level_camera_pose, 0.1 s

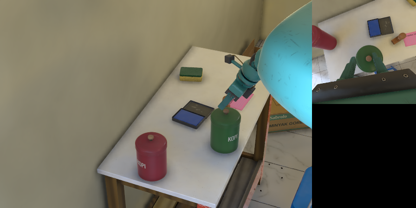R 202 1023 1413, -43 86 25, 51 1 86, 46. Camera 1921, -2 59 81, 100 3 0
R551756603457586525551501586046

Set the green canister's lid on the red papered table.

R553758604458587526553500585046
